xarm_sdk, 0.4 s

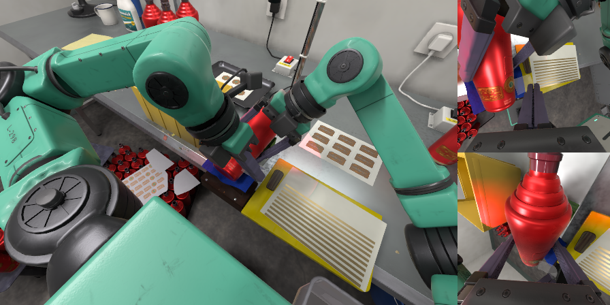R 339 160 88, -30 49 -82, 9 -84 -54, 76. L 281 100 105, 24 -41 -88, -14 -91 39, 1. Camera 110 43 414, 48 34 -81, 58 -81 0
right.set_servo_cartesian([339.4, 160.1, 87.9, -146.6, 11.9, 13.9])
right.set_gripper_position(811)
left.set_servo_cartesian([281.5, 99.6, 105.5, 156.0, -16.3, -1.5])
left.set_gripper_position(10)

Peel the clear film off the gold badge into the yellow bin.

right.set_servo_cartesian([340.6, 160.9, 84.2, -146.9, 12.0, 13.8])
right.set_gripper_position(703)
left.set_servo_cartesian([281.0, 98.5, 113.3, 155.6, -16.1, -1.6])
left.set_gripper_position(0)
